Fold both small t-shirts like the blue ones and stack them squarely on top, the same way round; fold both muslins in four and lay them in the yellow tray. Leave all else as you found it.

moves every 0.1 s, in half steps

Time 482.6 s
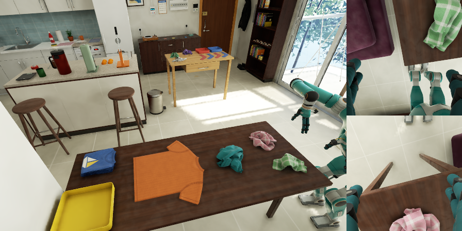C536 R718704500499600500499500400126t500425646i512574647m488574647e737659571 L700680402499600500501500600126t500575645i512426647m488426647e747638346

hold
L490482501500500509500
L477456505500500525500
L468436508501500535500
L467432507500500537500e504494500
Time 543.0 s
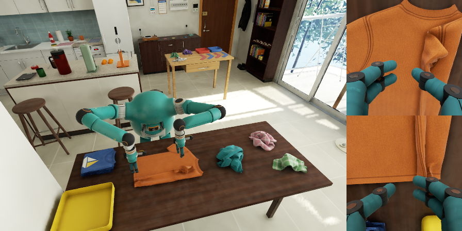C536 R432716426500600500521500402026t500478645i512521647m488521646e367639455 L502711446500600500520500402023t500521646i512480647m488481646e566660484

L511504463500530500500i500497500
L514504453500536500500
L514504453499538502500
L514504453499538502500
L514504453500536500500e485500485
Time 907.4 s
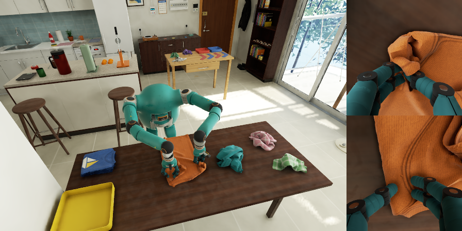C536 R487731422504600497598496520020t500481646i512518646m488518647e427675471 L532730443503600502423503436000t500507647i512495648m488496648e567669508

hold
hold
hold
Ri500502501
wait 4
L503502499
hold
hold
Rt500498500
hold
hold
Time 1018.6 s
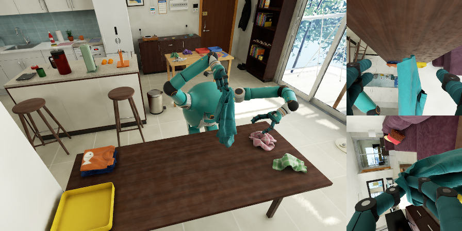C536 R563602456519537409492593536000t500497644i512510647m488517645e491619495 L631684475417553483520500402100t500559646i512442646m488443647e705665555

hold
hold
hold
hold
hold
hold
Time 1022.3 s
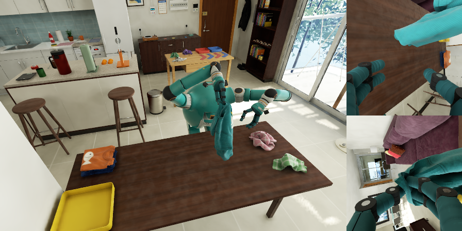C536 R557611439505537407498593537000t500497644i512510647m488517645e489625491 L607673472433563462430429505060t500539646i512462646m488462647e699666539

R494506490500504500500 L482492499472518489500e496492495
R493508487500504500500 L480492498472516489500e495494493
R491510479500506500500 L470488493471508486500e488492480
R489514471500510500500 L455488487469500485500
R487518465500512500500 L445486484468498487500
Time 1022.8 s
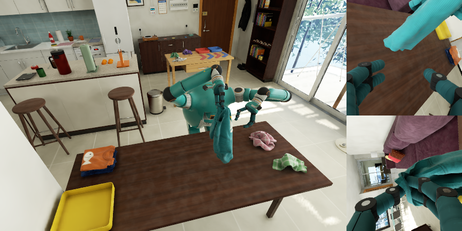C536 R555614433499538407500593538000t500497644i512510647m488517645e490627489 L598670470437560450423443529060t500539646i512462646m488462647e696664534

R486516467500512500500 L445484484468498487500
R486516467500510500500 L447484484469496485500
R486516467498510499500 L447484484469496485500
R486516467500512500500 L447484484470496488500
R486516467500512500500 L448486483468496487500
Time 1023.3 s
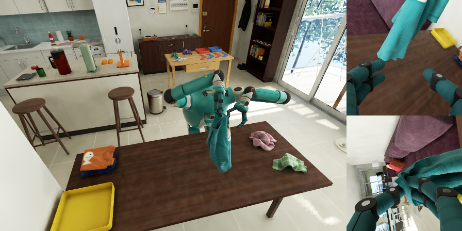C536 R551618424489538408505593538000t500497644i512510647m488517645e491629487 L583665465446550433416463540060t500539646i512462646m488462647e686660521

R486516467500510500500e505502496 L448486483468498487500
R487516470497510501500 L445486484471498486500
R492508482 L446488482473492487500
R498504492500502500500 L450492479475488488500e435480457
L450494479475488486500
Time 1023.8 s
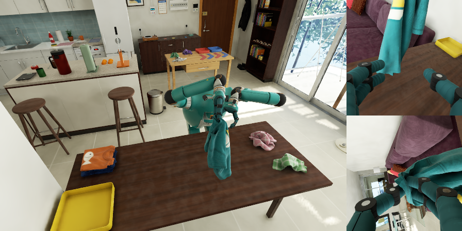C536 R548620418483537409507593537000t500497644i512510647m488517645e492630486 L569662460456537418410484541060t500539646i512462646m488462647e671655509

L449494481475488486500
L448494478475488486500
L452494480477488487500
L470496488
L490498497494498499500
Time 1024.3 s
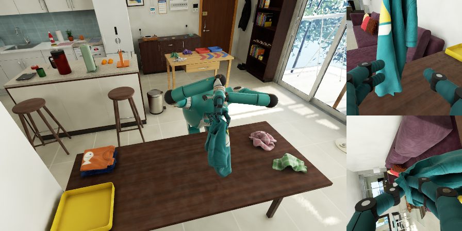C536 R548621418484537409507593537000t500497644i512510647m488517645e492630486 L558661455467526409406500534060t500539646i512462646m488462647e653652501

hold
L502502501500500500500
hold
hold
hold
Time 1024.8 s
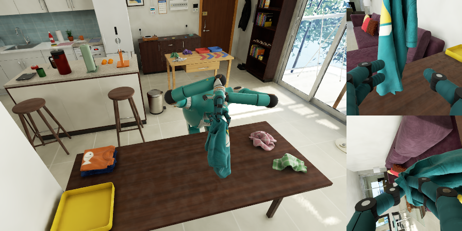C536 R548620418484537409507593537000t500497644i512510647m488517645e492630486 L559661455467526409406500534060t500539646i512462646m488462647e653652501

hold
hold
hold
hold
hold
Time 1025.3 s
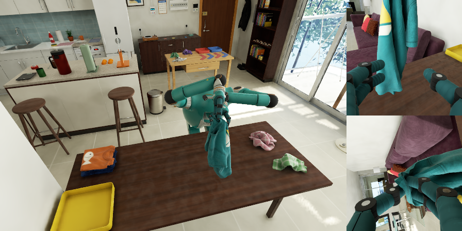C536 R548620418484537409507593537000t500497644i512510647m488517645e492630486 L559661455467526409406500534060t500539646i512462646m488462647e653652501

hold
hold
hold
hold
hold
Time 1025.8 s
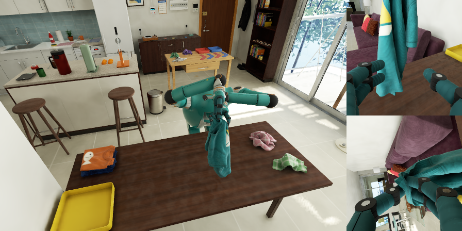C536 R548620418484537409507593537000t500497644i512510647m488517645e492630486 L559661455467526409406500534060t500539646i512462646m488462647e653652501

hold
hold
hold
hold
hold
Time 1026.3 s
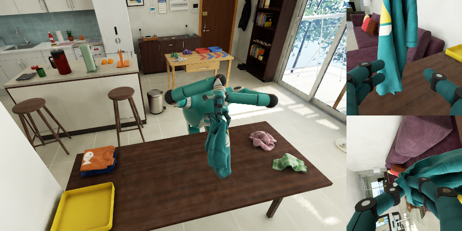C536 R548620418484537409507593537000t500497644i512510647m488517645e492630486 L559661455467526409406500534060t500539646i512462646m488462647e653652501

hold
L496500495t500499500i500501500m500501500
L473504469492494502500t500495500i500505500m500505500
L449508444481486506500
L436510430478484506500t500495500i500505500m500505500e414522473
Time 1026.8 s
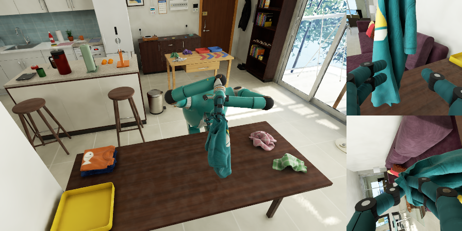C536 R549621418484537409507593537000t500497644i512510647m488517645e492630486 L552662447472517406404500528052t500535646i512466646m488466647e645654498

L439508432478486506500t500495500i500505500m500505500e415520481
L460504448481490506500t500499500i500501500m500501500e441518488
L481502464486494504500t500495499i500503500m500504500e469510494
L492502468492496502500t500498500e484494500
L493504471492498502500t500495499i500503499e481476506
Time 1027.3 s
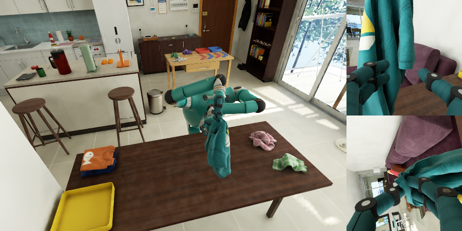C536 R549621418484537409507593537000t500497644i512510647m488517645e492630486 L544663435479504402402500521043t500530645i512470647m488470647e632657495

L491502470492498502500t500499500i500501500m500501500e479466509
L492500473493498501500i500501500e478462511
L495500484497498501500e487478507
L500500496t500501500e496492503
L501502498500500500500
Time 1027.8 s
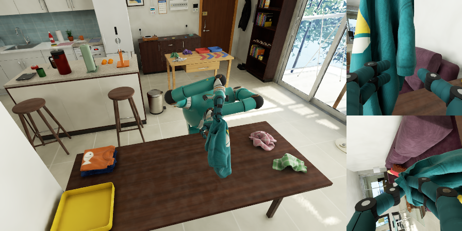C536 R548620418484537409507593537000t500497644i512510647m488517645e492630486 L543663430481500402402500519041t500529645i512471646m488471647e628651497

hold
hold
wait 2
L498500495500498500500
L497500489
L494500485500496500500
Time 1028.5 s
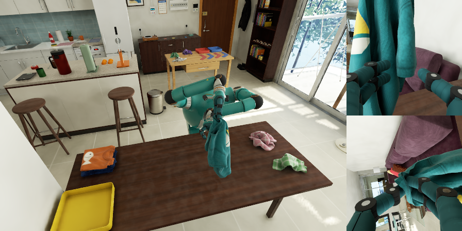C536 R548620418484537409507593537000t500497644i512510647m488517645e492630486 L542663429481500402402500519042t500530645i512471646m488471647e627651497

L495500484e486490504
L495500484500498500500e483482506
L496500486500498500500e484488505
L498500492e487494502
hold
